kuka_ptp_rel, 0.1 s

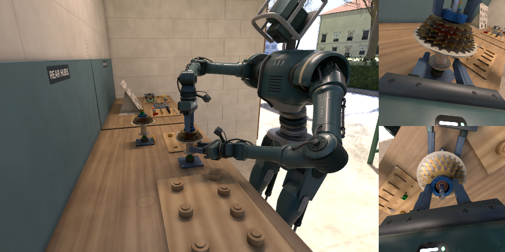R joints 96 16 -98 87 96 -83 -80, 473 -19 161, 0 1 -100, 50 86 1, 45. L joints 44 44 -88 110 -57 -22 -71, 451 7 77, 63 -76 -16, -77 -64 0, 52. Torso joints 466. Base. Camera 682 866 453, -22 -93 -30, -97 24 -2

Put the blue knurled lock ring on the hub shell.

R: GRIP(36.1)
L: PTP_REL {A1 0.49, A2 -1.66, A3 -0.01, A4 -1.71, A5 0.58, A6 0.19, A7 -0.20}
